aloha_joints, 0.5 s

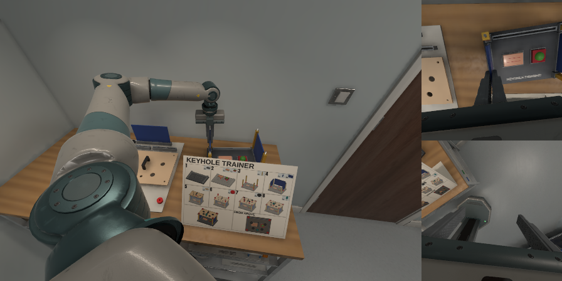R joints 130 47 -99 116 -57 97 -112, 467 -233 502, 0 0 -100, 0 -100 0, 128. L joints 88 74 -98 99 -92 80 73, 536 531 173, 0 0 -100, 74 -68 0, 4. Torso joints 839. Base. Head 47 41. Camera 112 64 722, 51 56 -66, 74 -68 0
[1.534, 1.294, -1.715, 1.731, -1.612, 1.389, 1.270, 0.03, 2.265, 0.828, -1.722, 2.018, -0.993, 1.696, -1.949, 1.00, 0.839, 0.000, 0.000, 0.000, 0.828, 0.715]

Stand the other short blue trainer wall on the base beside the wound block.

[1.508, 1.282, -1.723, 1.721, -1.624, 1.364, 1.268, 0.00, 2.265, 0.828, -1.722, 2.019, -0.993, 1.696, -1.948, 1.00, 0.839, 0.000, 0.000, 0.000, 0.828, 0.715]
